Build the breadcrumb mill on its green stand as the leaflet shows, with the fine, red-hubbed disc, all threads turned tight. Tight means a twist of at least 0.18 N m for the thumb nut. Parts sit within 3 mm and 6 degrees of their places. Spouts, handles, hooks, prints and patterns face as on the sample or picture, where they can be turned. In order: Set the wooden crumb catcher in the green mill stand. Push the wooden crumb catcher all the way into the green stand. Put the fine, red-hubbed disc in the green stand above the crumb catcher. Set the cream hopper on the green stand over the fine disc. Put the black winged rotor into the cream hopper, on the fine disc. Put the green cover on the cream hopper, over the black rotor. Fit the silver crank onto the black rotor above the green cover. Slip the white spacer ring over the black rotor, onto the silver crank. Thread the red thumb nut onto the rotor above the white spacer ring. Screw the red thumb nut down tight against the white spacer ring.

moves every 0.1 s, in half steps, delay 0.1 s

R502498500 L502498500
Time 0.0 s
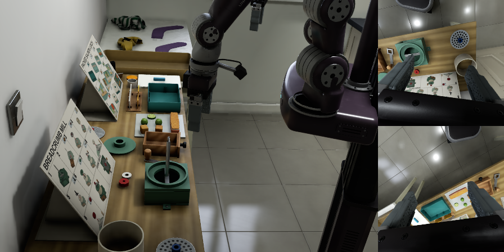C529 R570604643500600501472501404094e614511604 L517627491500600499472499404094e564519502

R502504500 L502504500
R502516500e500518500 L502516500e500518500
R502532498e502536498 L502532500e502536500
R502546498e500544500 L500544500e500546500
R500550500e495542503 L500550498e494544499
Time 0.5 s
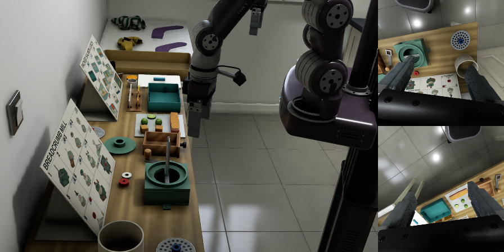C529 R570610643500600501472501404094e614515604 L517632491500600499472499404094e564523502

R500546500e497542504 L502546498e494542499
R502544500e500542500 L502542500e498542500
R502542500e500542500 L502540500e500542500
R502538498e500542498 L502538500e502542500
R502530498e505540495 L502530500e508540502
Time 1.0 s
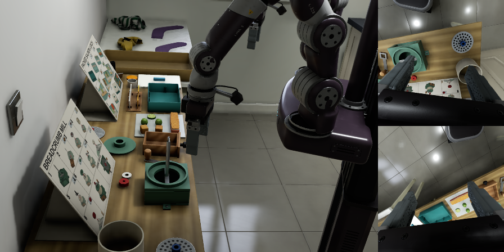C529 R570623643500600501472501404094e613527604 L517645491500600499472499404094e563535502

R502516500e505530495 L502516500e510526502
hold
hold
hold
hold
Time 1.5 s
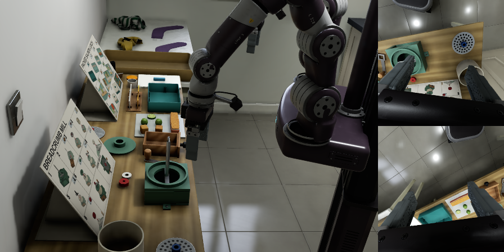C529 R570625643500600501472501404094e614533604 L517648491500600499472499404094e564540502

L497504524500498500497
L491506553500496500490
R502500500 L485508581500496500500
L482510598500494500494
L482512607500494500500
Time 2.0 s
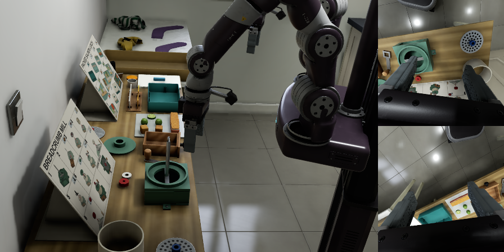C529 R570626643500600501472501404094e614533604 L514649504500600499475499403078e562541506

L481514610502494500494
L481514610502492500500
L481512610502492500493
L479512610502494500500
L479512612504494501494
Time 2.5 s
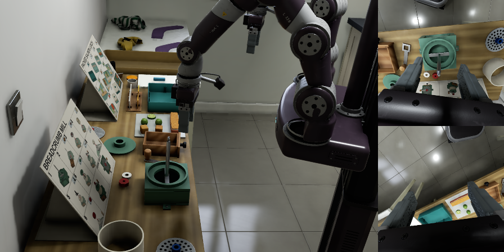C529 R570626643500600501472501404094e614533604 L508653533500600498482498402065e555545519

L479512612504492501500
L481512610502492500494
L481512610502494502500
L482512609502494502494
L483512601502494500500
